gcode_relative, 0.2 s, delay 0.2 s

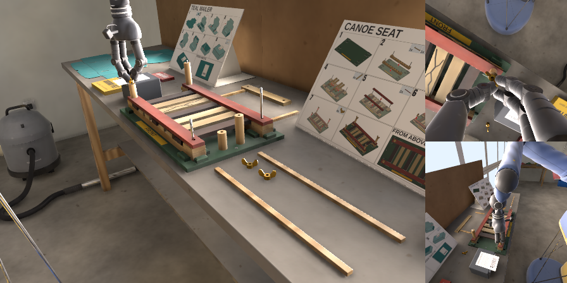R 591 186 944, 0 0 -100, -47 88 0, 0, tips 0 -8 175, 15 7 178, -15 5 176. Base. Camera 256 -958 1244, 42 80 -43, 86 -50 -8

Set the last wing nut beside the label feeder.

G91 G1 X-7.2 Y-0.6 Z0.0 A-0.1 B0.0 C21.5 S0.0
M100 (thumb) 0.0 3.7 -2.1
M100 (index) 0.0 -3.3 -1.6
M100 (middle) 0.0 -2.7 -1.9
